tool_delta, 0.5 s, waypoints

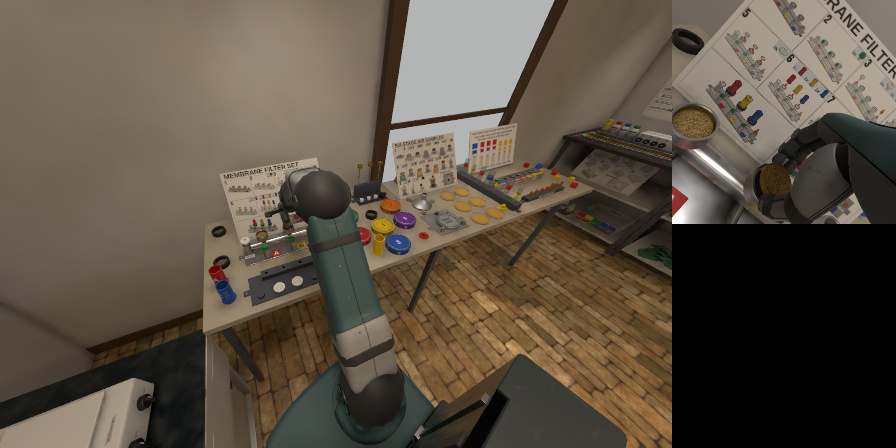R -203 605 707, 0 100 0, -39 0 92, 33, tips 15 22 124, 24 70 125, 6 70 125. Base. Head -38 41. Camera 709, 0 65 76, 100 0 0

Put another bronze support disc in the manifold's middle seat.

R499500505498500500486t500501500i500500500 B500500500
